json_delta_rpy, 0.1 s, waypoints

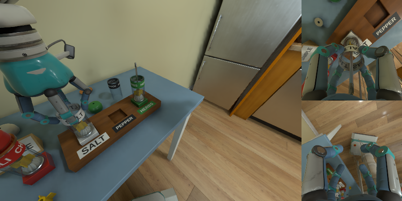R 296 -414 1125, -1 0 -100, -80 59 1, 49, tips 0 -31 123, 32 0 123, 0 31 123, -32 0 123. L 349 129 954, 0 0 -100, 50 -86 0, 43, tips 0 27 123, 28 0 123, 0 -29 123, -28 0 123. Base. Head -13 42. Camera 158 -18 1129, 73 -16 -67, -22 -98 0

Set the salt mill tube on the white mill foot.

{"right": {"position": {"x": 0.1, "y": -0.7, "z": -0.2}, "thumb": {"thumb_x": 0.0, "thumb_y": -0.1, "thumb_z": 0.0}, "index": {"index_x": 0.3, "index_y": 0.0, "index_z": 0.1}, "middle": {"middle_x": 0.0, "middle_y": 0.3, "middle_z": 0.1}, "ring": {"ring_x": -0.3, "ring_y": 0.0, "ring_z": 0.1}}, "left": {"position": {"x": 0.7, "y": 0.1, "z": 6.8}, "rotation": {"roll": 0.0, "pitch": 0.2, "yaw": 0.5}, "grip": 0.50, "thumb": {"thumb_x": 0.0, "thumb_y": 13.9, "thumb_z": 0.1}, "index": {"index_x": 13.8, "index_y": 0.0, "index_z": 0.1}, "middle": {"middle_x": 0.0, "middle_y": -13.9, "middle_z": 0.1}, "ring": {"ring_x": -13.8, "ring_y": 0.0, "ring_z": 0.1}}, "base": {"forward": -0.8, "left": -0.1, "turn_left": 0.1}, "head": {"pan": 0.0, "tilt": -0.2}}
